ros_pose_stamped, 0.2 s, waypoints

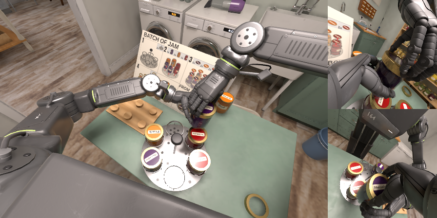R 401 -24 246, 0 0 -100, -82 58 0, 65, tips 13 -2 105, 18 75 105, 4 77 105, -10 72 102, -23 73 92. L 411 -18 190, -61 -72 -34, -76 65 0, 70, tips 12 3 104, 17 -79 105, 3 -81 105, -11 -82 102, -23 -75 92. Base. Camera 124 22 601, 54 17 -82, 30 -95 0
right_pose: {position: {x: 0.4012, y: -0.0235, z: 0.2461}, orientation: {x: -0.460, y: 0.888, z: -0.001, w: 0.001}}
right_gripper: {position: 0.0655}
right_thumb: {thumb_x: 0.0132, thumb_y: -0.0025, thumb_z: 0.1046}
right_index: {index_x: 0.0179, index_y: 0.0747, index_z: 0.1052}
right_middle: {middle_x: 0.0036, middle_y: 0.0765, middle_z: 0.1053}
right_ring: {ring_x: -0.0103, ring_y: 0.0722, ring_z: 0.1025}
right_little: {little_x: -0.0234, little_y: 0.0726, little_z: 0.0919}
left_pose: {position: {x: 0.4113, y: -0.0176, z: 0.1899}, orientation: {x: 0.344, y: -0.743, z: 0.242, w: 0.521}}
left_gripper: {position: 0.0697}
left_thumb: {thumb_x: 0.0125, thumb_y: 0.0026, thumb_z: 0.1042}
left_index: {index_x: 0.0175, index_y: -0.0785, index_z: 0.1052}
left_middle: {middle_x: 0.0033, middle_y: -0.0810, middle_z: 0.1051}
left_ring: {ring_x: -0.0108, ring_y: -0.0815, ring_z: 0.1021}
left_little: {little_x: -0.0226, little_y: -0.0750, little_z: 0.0917}
base: {forward: 0.0000, left: 0.0000, turn_left: 0.000}

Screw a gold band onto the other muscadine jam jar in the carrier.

right_pose: {position: {x: 0.4008, y: -0.0238, z: 0.2469}, orientation: {x: -0.456, y: 0.890, z: -0.001, w: 0.001}}
right_gripper: {position: 0.0509}
right_thumb: {thumb_x: 0.0147, thumb_y: 0.0408, thumb_z: 0.0996}
right_index: {index_x: 0.0168, index_y: 0.0446, index_z: 0.1001}
right_middle: {middle_x: 0.0033, middle_y: 0.0660, middle_z: 0.1045}
right_ring: {ring_x: -0.0089, ring_y: 0.0651, ring_z: 0.1018}
left_pose: {position: {x: 0.4116, y: -0.0176, z: 0.1893}, orientation: {x: 0.344, y: -0.743, z: 0.242, w: 0.521}}
left_gripper: {position: 0.0671}
left_thumb: {thumb_x: 0.0125, thumb_y: 0.0011, thumb_z: 0.1042}
left_index: {index_x: 0.0175, index_y: -0.0797, index_z: 0.1053}
left_middle: {middle_x: 0.0033, middle_y: -0.0760, middle_z: 0.1051}
left_ring: {ring_x: -0.0108, ring_y: -0.0766, ring_z: 0.1021}
left_little: {little_x: -0.0235, little_y: -0.0706, little_z: 0.0915}
base: {forward: 0.0000, left: 0.0001, turn_left: 0.000}
